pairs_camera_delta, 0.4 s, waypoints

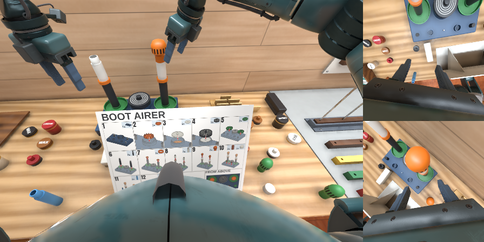R -24 -225 478, -34 43 84, 53 -65 55, 70. L -307 -104 392, 0 65 76, 95 25 -21, 62. Base. Head -3 49. Camera 531, 0 -65 -76

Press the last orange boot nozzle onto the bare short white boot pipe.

R: position x=+65 y=+116 z=+65 rotation rx=+0.8 ry=-18.0 rz=-15.8 | L: position x=+0 y=+0 z=+0 | base forward=+0 left=+0 turn_left=+0.0 | head pan=-0.1 tilt=+0.0
